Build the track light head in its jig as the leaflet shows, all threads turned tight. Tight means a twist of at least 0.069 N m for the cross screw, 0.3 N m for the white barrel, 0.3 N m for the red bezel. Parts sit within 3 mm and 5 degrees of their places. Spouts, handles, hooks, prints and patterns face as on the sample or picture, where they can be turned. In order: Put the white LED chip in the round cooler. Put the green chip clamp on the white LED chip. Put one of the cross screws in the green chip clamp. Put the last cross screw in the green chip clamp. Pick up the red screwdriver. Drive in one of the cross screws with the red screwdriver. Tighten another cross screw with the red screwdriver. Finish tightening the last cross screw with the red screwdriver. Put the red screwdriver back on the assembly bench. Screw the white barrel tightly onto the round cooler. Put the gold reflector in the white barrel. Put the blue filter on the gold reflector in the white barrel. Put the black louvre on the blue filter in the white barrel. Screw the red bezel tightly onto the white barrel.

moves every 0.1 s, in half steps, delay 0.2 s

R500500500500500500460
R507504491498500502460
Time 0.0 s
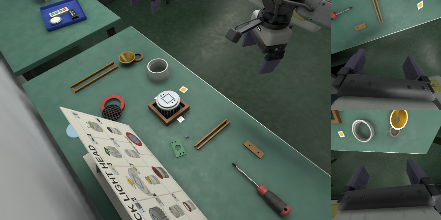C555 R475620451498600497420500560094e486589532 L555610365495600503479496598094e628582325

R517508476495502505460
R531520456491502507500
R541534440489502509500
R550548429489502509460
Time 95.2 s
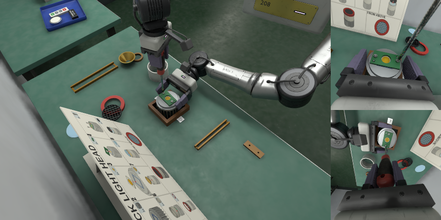C555 R489622380500600500465500406032e475568460 L492664374431526432430500571087e591639361

R502500500500382500500e494516499
R500498500500382500500
R500498500500382500500
R500500500500384500500e496514499
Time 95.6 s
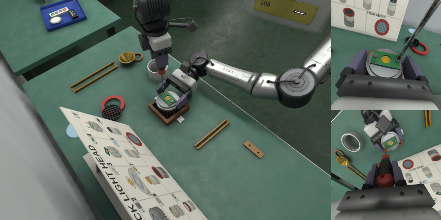C555 R489623380501600500546500411032e473572460 L492664374431526432430500571087e591639361

R500500500500384500500
R500498500500382500500e498510498
R500500500500382500500
R500500500500382500500e498510498
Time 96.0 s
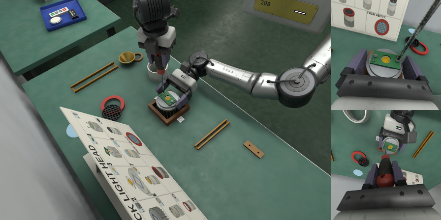C555 R489622380501600500597499474032e472575460 L492664374431526432430500571087e591639361

R500500500500382500500
R500498500500382502500
R500500500500382500500e498512498
R500500500500382500500
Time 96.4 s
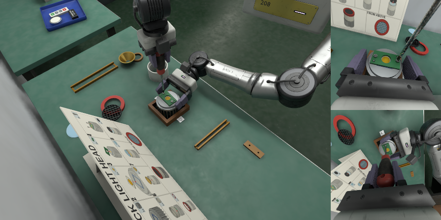C555 R489622380500600500589499545032e472577459 L492664374431526432430500571087e591639361

R498500500500384500500
R500500500500382500500e498508500
R500498500500382500500
R500498500500388500500
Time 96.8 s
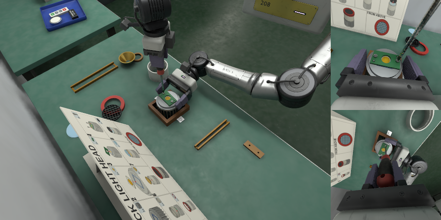C555 R489623380500600501517500599032e471580459 L492664374431526432430500571087e591639361

R500504500500414500500
R500508500500444500500e498506500
R500510500500474500500
R498510500500498500500
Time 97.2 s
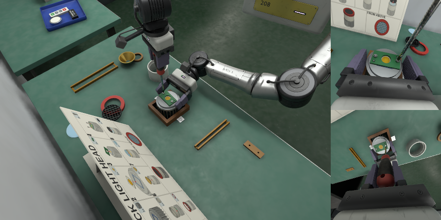C555 R489623380499600500445500583032e471582459 L492664374431526432430500571087e591639361

R500508500500544500500
R500508500500586500500e502494500
R500508500500610500500e502490502
R500508500500616500500e502492500
